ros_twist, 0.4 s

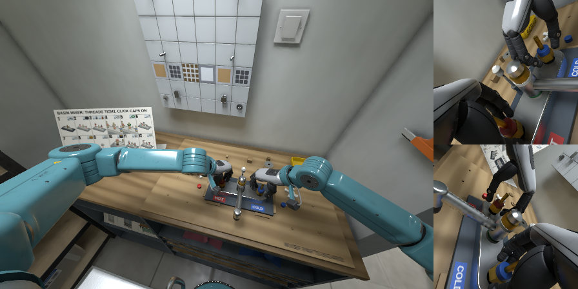R 468 -72 77, 0 -1 -100, 52 85 -1, 33, tips 15 22 125, 24 71 126, 6 71 125. L 468 79 78, -1 0 -100, -87 49 0, 33, tips 15 -23 125, 23 -71 125, 6 -71 125. Base. Camera 146 20 578, 72 18 -67, 24 -97 0

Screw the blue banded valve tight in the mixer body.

right_twist: {linear: {x: 0.000, y: -0.001, z: 0.002}, angular: {x: 0.01, y: 0.00, z: 0.26}}
right_gripper: {position: 0.033}
right_thumb: {thumb_x: 0.000, thumb_y: 0.000, thumb_z: 0.000}
right_index: {index_x: 0.000, index_y: 0.000, index_z: 0.000}
right_middle: {middle_x: 0.000, middle_y: 0.000, middle_z: 0.000}
left_twist: {linear: {x: -0.001, y: -0.001, z: 0.001}, angular: {x: -0.02, y: -0.01, z: 0.30}}
left_gripper: {position: 0.033}
left_thumb: {thumb_x: 0.000, thumb_y: 0.000, thumb_z: 0.000}
left_index: {index_x: 0.002, index_y: -0.002, index_z: 0.000}
left_middle: {middle_x: 0.000, middle_y: 0.000, middle_z: 0.000}
cmd_vel: {linear: {x: 0.000, y: 0.000}, angular: {z: 0.000}}
